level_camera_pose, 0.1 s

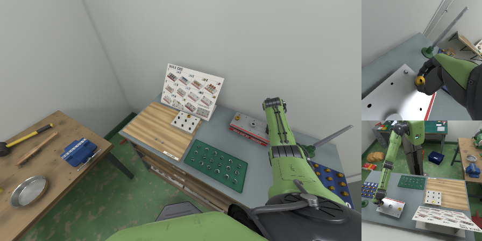R 545 604 415, -3 100 4, 91 5 -40, 18, tips 10 30 124, 24 64 125, 5 61 124, -10 43 56. Base. Camera 675, 0 77 64, 100 0 0
R636651354497600504591505460018t500500500i500500500m500500500r500500500 B500500500

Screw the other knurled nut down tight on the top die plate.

R636651354495600506587507451003t516534485i497484495m500489496
